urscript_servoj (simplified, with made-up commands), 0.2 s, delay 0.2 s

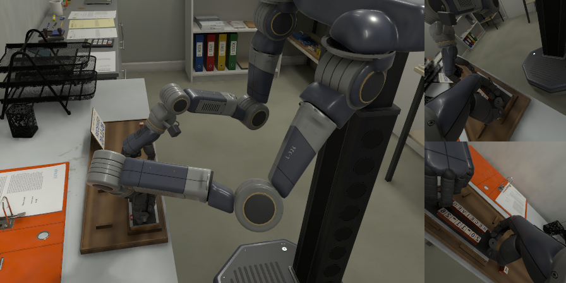R joints -3 12 -18 98 -5 -73 14, 490 -79 804, -1 0 -100, 99 14 -1, 26, tips 15 27 124, 24 67 126, 6 67 125, -10 42 59, -22 41 53. L joints 20 45 -44 59 66 -99 -94, 487 100 806, 0 1 -100, 44 90 1, 26, tips 15 -26 124, 24 -67 125, 7 -67 125, -10 -41 64, -22 -40 57. Torso joints 575. Base. Camera 481 807 1461, -19 -82 -54, -98 20 4
right: servoj([-0.0525, 0.2014, -0.3150, 1.7059, -0.0889, -1.2743, 0.2435])
right: rq_move(187)
right: set_thumb([0.015, 0.027, 0.124])
right: set_index([0.024, 0.067, 0.126])
right: set_middle([0.006, 0.067, 0.125])
right: set_ring([-0.010, 0.042, 0.059])
right: set_little([-0.022, 0.041, 0.053])
left: servoj([0.3419, 0.7881, -0.7679, 1.0369, 1.1542, -1.7256, -1.6492])
left: rq_move(187)
left: set_thumb([0.015, -0.026, 0.124])
left: set_index([0.024, -0.067, 0.125])
left: set_middle([0.007, -0.067, 0.125])
left: set_ring([-0.010, -0.041, 0.064])
left: set_little([-0.022, -0.040, 0.057])
set_torso([0.575])
set_base([0.000, 0.000, 0.0000])

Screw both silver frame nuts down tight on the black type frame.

right: servoj([0.2288, 0.3639, -0.3946, 1.5218, 0.6095, -1.4106, -0.8055])
right: rq_move(188)
right: set_thumb([0.014, 0.027, 0.124])
right: set_index([0.024, 0.067, 0.125])
right: set_middle([0.007, 0.067, 0.125])
right: set_ring([-0.010, 0.040, 0.064])
right: set_little([-0.021, 0.039, 0.058])
left: servoj([0.4992, 0.4572, -0.6959, 1.4739, 0.8178, -1.4369, -0.9285])
left: set_ring([-0.010, -0.041, 0.066])
left: set_little([-0.021, -0.040, 0.059])
set_base([0.000, 0.000, -0.0002])
